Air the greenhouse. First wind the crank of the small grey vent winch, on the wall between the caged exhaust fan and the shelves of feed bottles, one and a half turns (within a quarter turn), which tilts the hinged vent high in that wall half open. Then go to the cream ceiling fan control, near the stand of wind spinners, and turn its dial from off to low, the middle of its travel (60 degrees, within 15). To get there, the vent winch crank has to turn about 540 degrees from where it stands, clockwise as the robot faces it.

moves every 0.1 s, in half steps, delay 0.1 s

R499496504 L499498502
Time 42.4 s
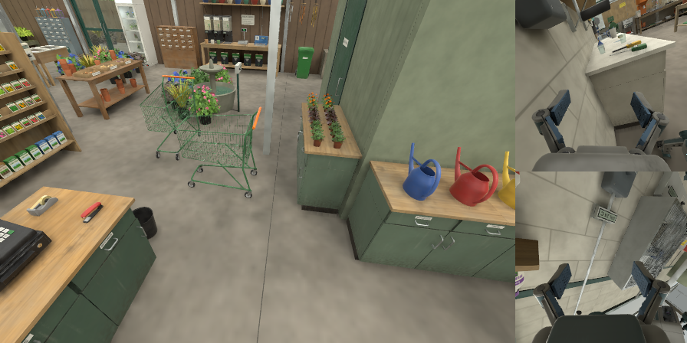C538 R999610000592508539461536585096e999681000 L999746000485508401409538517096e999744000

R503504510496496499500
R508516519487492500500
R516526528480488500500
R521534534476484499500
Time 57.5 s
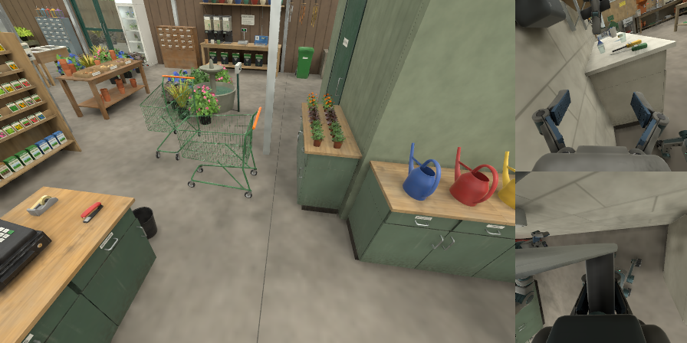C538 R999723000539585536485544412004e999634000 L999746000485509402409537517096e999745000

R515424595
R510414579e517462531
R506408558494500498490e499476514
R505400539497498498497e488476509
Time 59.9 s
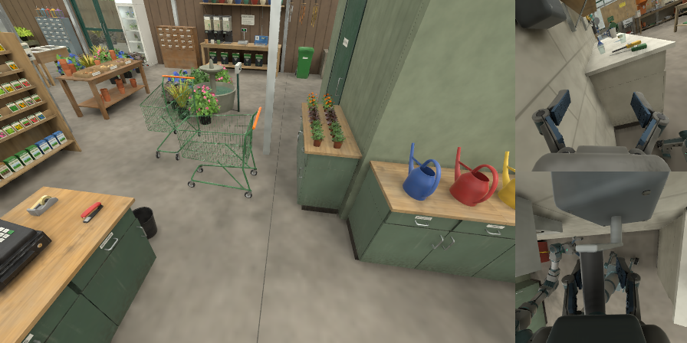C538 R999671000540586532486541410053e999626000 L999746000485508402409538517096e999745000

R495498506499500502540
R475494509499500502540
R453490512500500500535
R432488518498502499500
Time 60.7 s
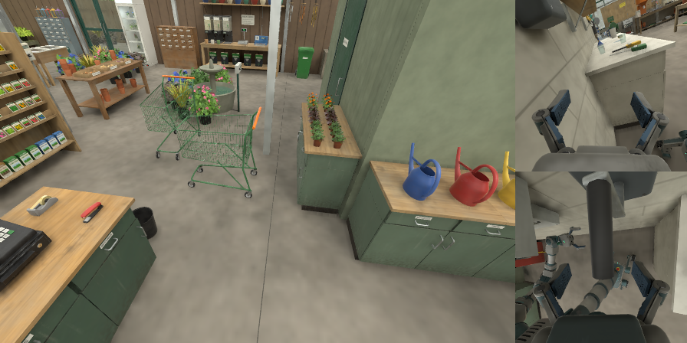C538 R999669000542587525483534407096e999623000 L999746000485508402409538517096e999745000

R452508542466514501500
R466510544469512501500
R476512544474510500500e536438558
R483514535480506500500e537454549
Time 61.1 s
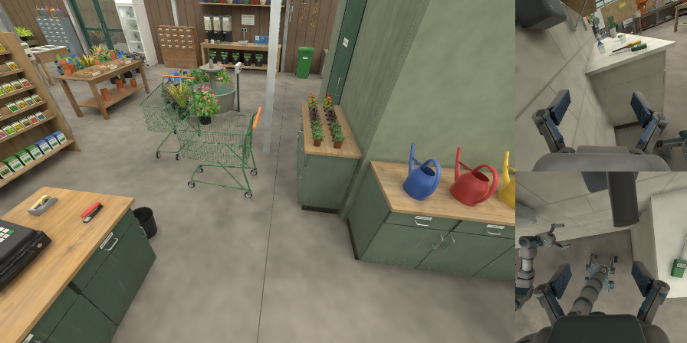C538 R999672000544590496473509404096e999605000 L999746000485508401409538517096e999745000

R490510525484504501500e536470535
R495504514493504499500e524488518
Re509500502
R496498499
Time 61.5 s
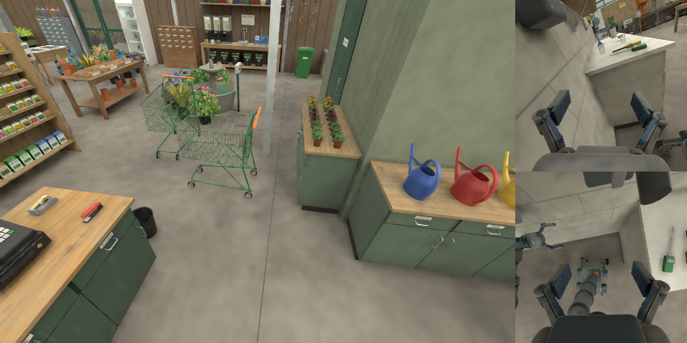C538 R999674000543589485469500405096e999601000 L999746000485508401409538517096e999744000

R496498499500498500500
hold
B497503503
B491508509
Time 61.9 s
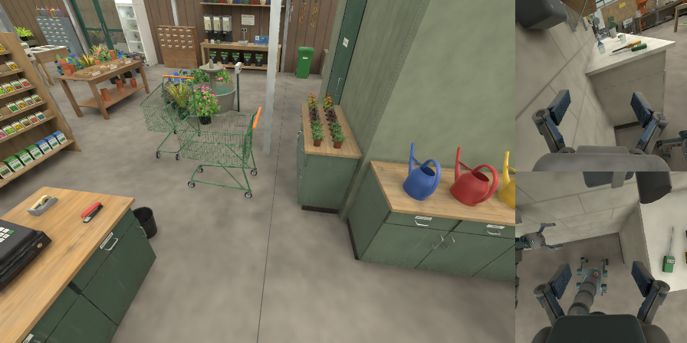C538 R999674000544589486470500405096e999601000 L999746000485508401409538517096e999744000

B483513516
B477518522
B471523528
B465527534
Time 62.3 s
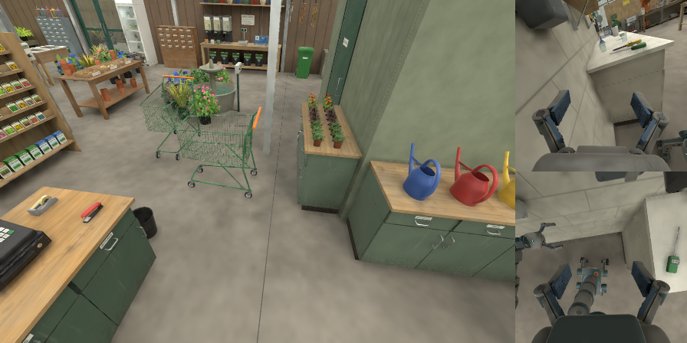C538 R999674000544589489475500403096e999601000 L999746000490509401408538512096e999744000

B459531539
B455533543
B451536546
B447538550
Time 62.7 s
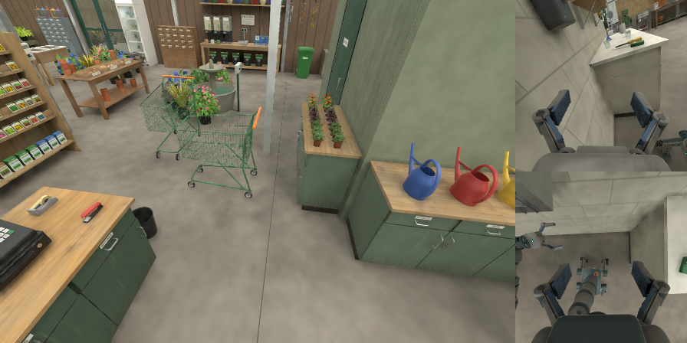C538 R999674000545589494487500401096e999601000 L999746000503508400407538501096e999744000

B446539551
B444540553
B444541554
B445541553
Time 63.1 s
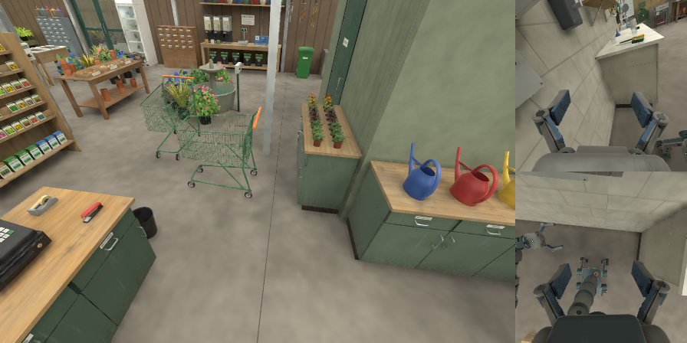C538 R999674000546589500501500400096e999601000 L999746000516508402408538488096e999744002

B446540551
B448538549
B451536546
B455534543
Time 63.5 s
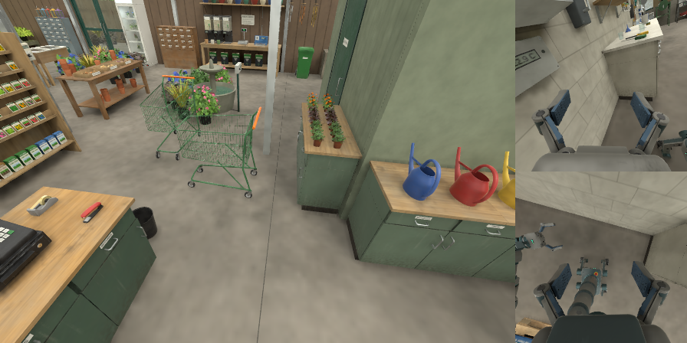C538 R999674000545589508519499402096e999601000 L999746000533508406412538472096e999744026

B460530539
B465526534
B471522528
B477517522
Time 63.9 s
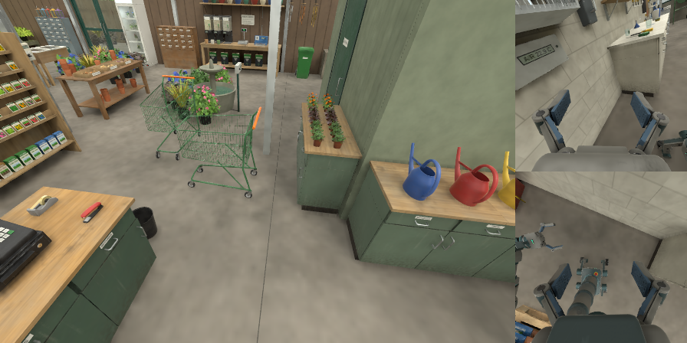C538 R999674000544589513530499404096e999602000 L999746000544508410416538462096e999744036

B484512516
B490508509
B497504504
B502505505
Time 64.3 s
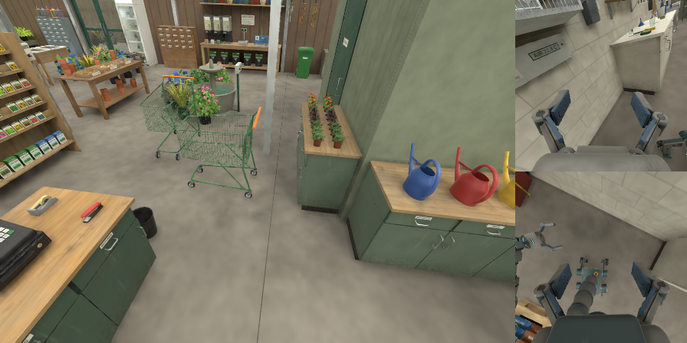C538 R999674000543589515534499406096e999602000 L999746000548508412417538458096e999744038

B506512511
B509520519
B512528526
B515535532
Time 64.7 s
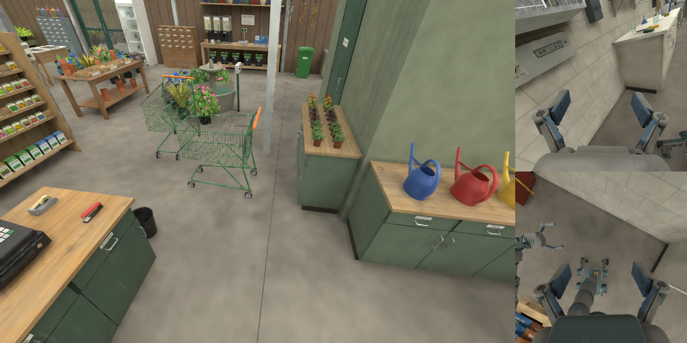C538 R999674000542589518538501407096e999601000 L999745005551509415419538455096e999744046

B517542539
B519547545
R495496506 B521551550
B522555554
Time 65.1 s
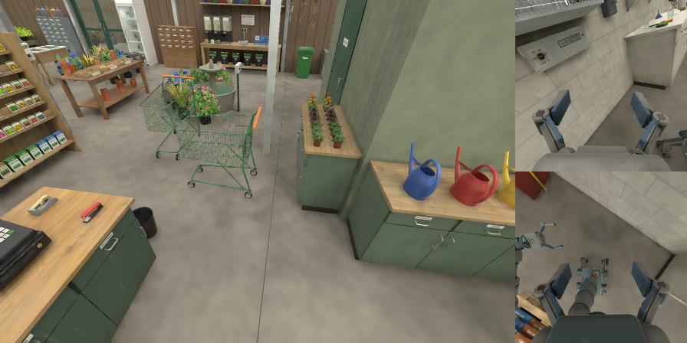C538 R999674000540589522549500413096e999600000 L999746039562508422425538445096e999744066

B523559557
B524562559
B525564562
B525565563
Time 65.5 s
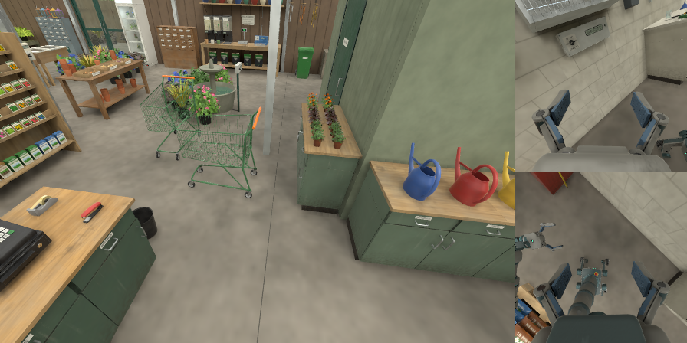C538 R999674018536589528562500421096e999601000 L999746076573508432435538434096e999744082

B525565562
B524564560
B523561558
B523558556
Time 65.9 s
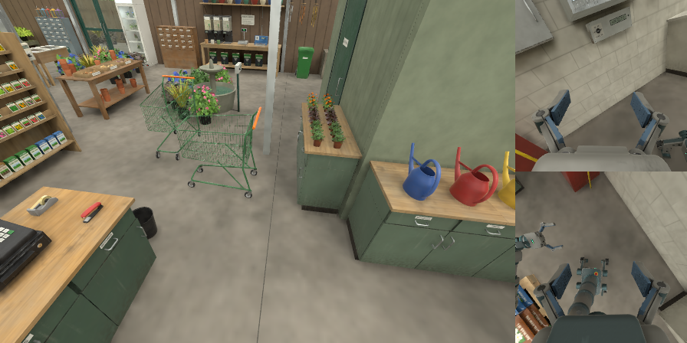C538 R999674069529589535577500436096e999601000 L999746123586508449450538422096e999744107

B521554552
B519549547
B518543542
B516537536
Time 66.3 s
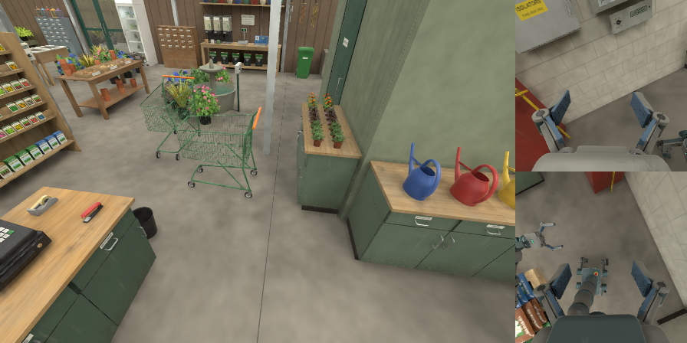C538 R999674103524589539586499449096e999601026 L999746154592508463463538415096e988744119

B513531530
B509524523
B506516516
B504508508
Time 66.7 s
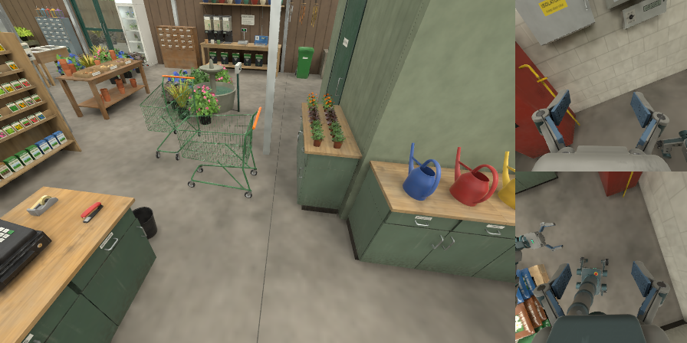C538 R999674119521589541590499456096e999602041 L999746167595508470469538412096e979744123

B502502503
B503501502
B506501504
B510502507
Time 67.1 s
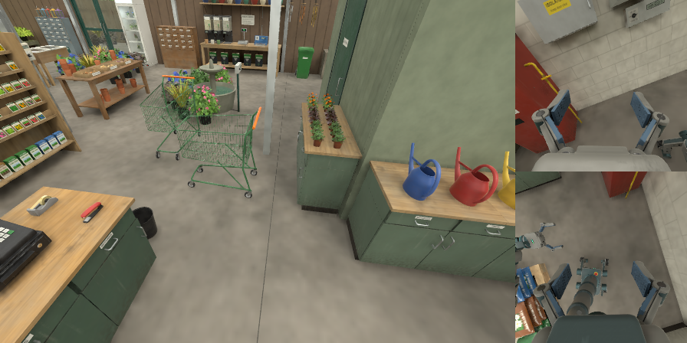C538 R999674121520589541590500457096e999602045 L999746169596508472471538412096e977744125

B513504509
B516505511
B519506514
B523506517
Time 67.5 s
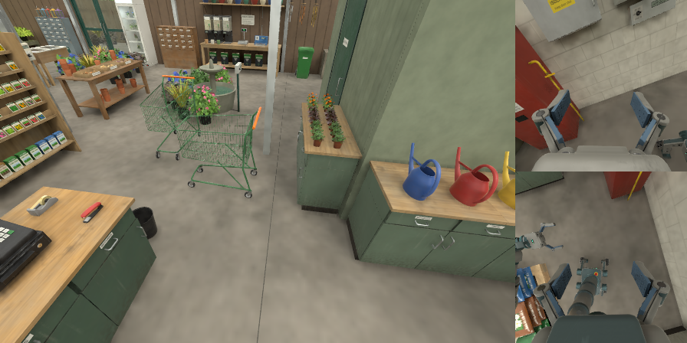C538 R999674130518589542592500460096e999601059 L999746177597508475474538411096e977744130

B526506518
B529507520
B533508523
B535509526
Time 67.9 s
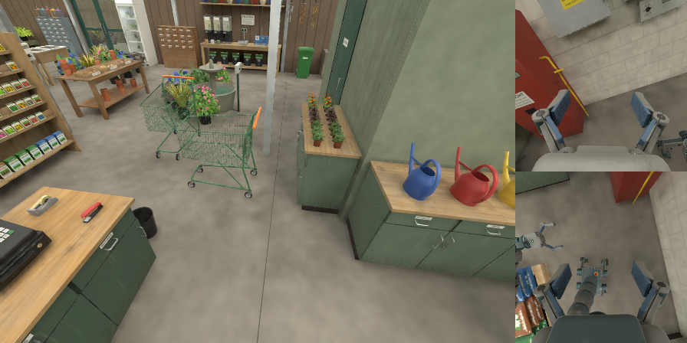C538 R999674146516589543594500466096e999601078 L999746191598508481479538410096e976744138

B538510528
B541512529
B544513531
B545513533
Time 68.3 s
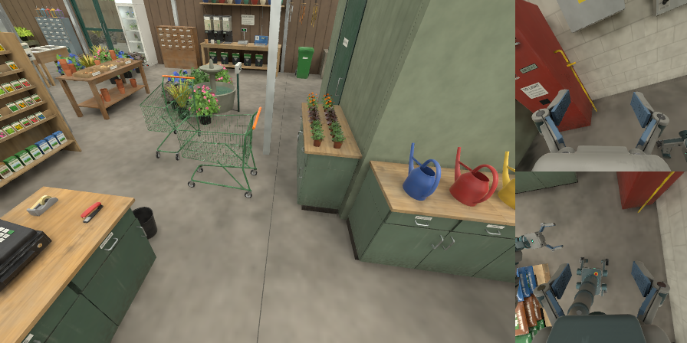C538 R999674168512589544597500474096e999601107 L999746210599508489487538408096e975744149

B548513535
B551514537
B554515539
B555516540
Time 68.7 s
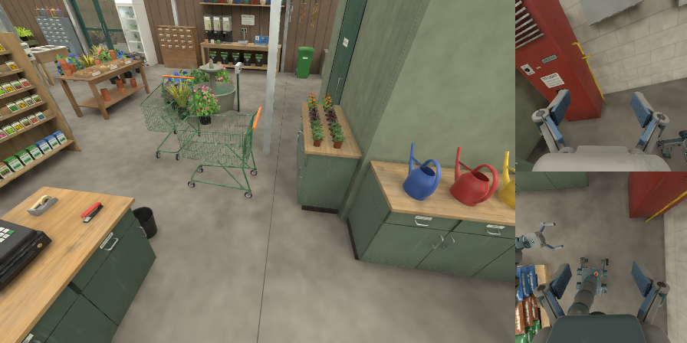C538 R999674193508589545599500484096e999601133 L999746230600508499496538408096e973744158

B557517542
B560517544
B561518544
B562518545
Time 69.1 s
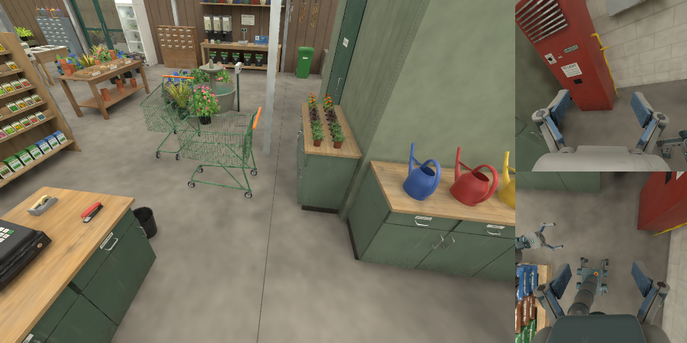C538 R999674229501589546600500498096e999601184 L999746259599508513509538408096e966744177

B565519547
B567519548
B568520549
B569521550
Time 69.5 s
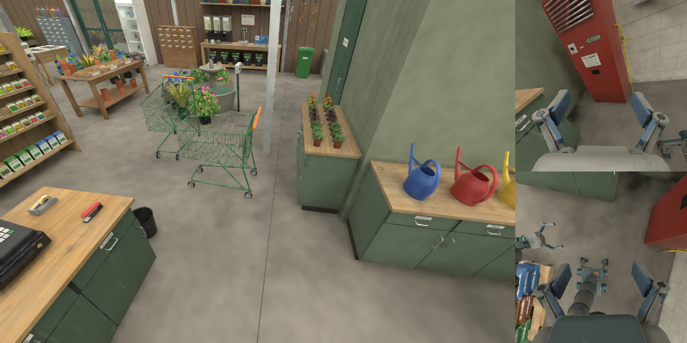C538 R999674263494589545599500512096e999601229 L999746285596508528523538410096e957744193

B570521551
B570521551
B570521552
B571521552
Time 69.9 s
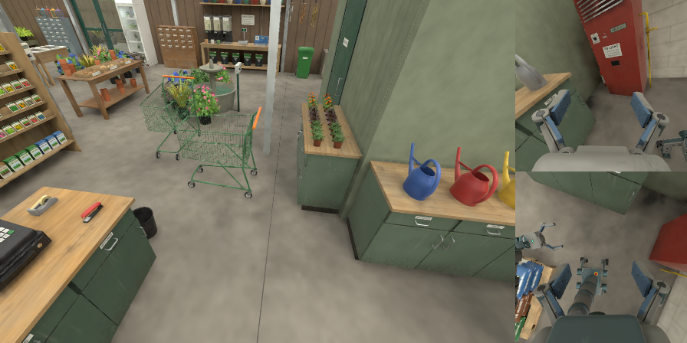C538 R999674297487589544596500528096e999601275 L996746310590508542536538415096e945744209

B572521552
B572522552
B572522552
B572521553
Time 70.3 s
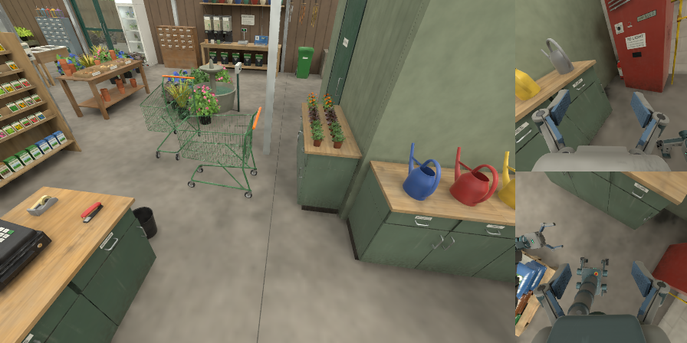C538 R999674323481589542591500541096e999601308 L969746329583508555548538421096e935744220

B572521553
B571521552
B572522552
B571522552
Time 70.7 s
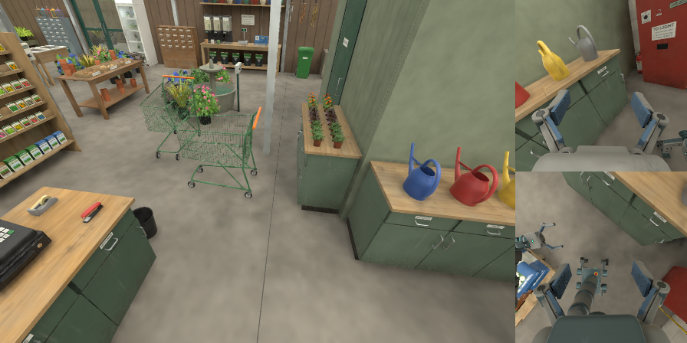C538 R989674351474589538582500557096e999601356 L930746346572508569562538431096e914744234

B569521550
B569520550
B568520549
B566519548
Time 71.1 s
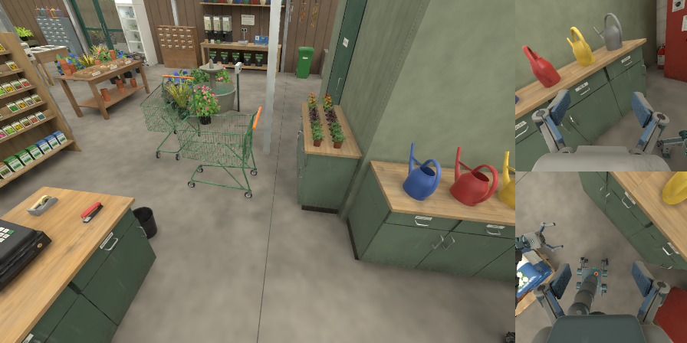C538 R951674370469589533572500569096e999601387 L895746355560508579572538441096e897744242

B566519548
B564519546
B562518545
B561518544
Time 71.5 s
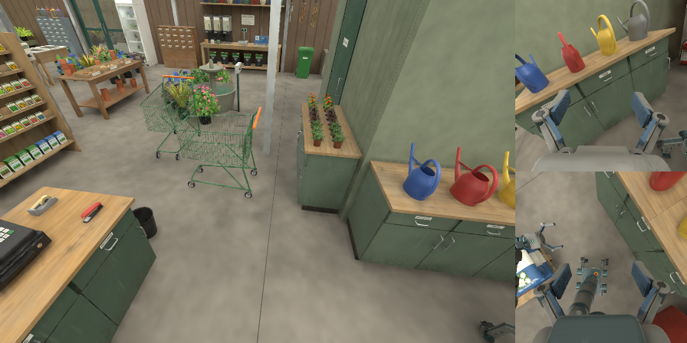C538 R920674380465589529563500578096e999601405 L865746359550508586579538451096e884744247

B559517543
B557517542
B554516540
B552515538
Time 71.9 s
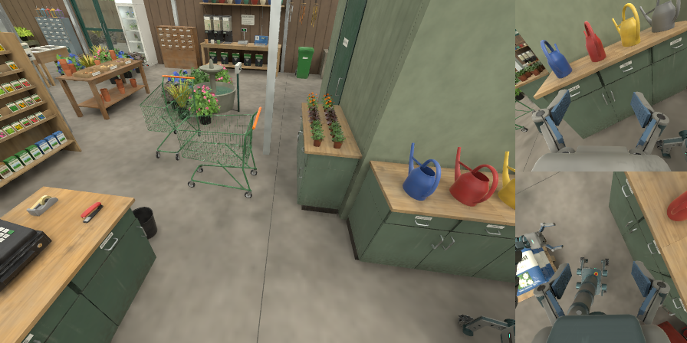C538 R886674387461589524552500586096e965601423 L834746358538508592584538462096e868744250

B551514536
B548513534
B545512533
B542512531
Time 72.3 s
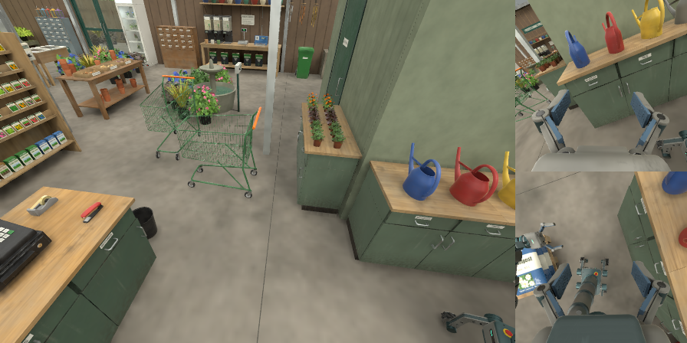C538 R856674389459589519542500591096e931601433 L808746355527508596588538472096e854744251

B539511529
B537510527
B534509524
B531509522
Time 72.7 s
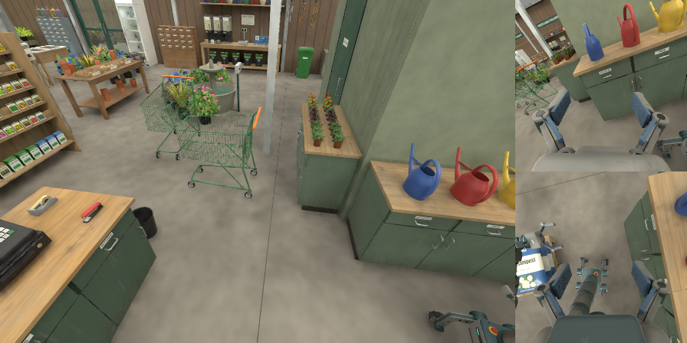C538 R832674388457589516534500594096e903601439 L788746350519508598590538480096e843744250

B528508520
B525506518
B522505516
B519505514
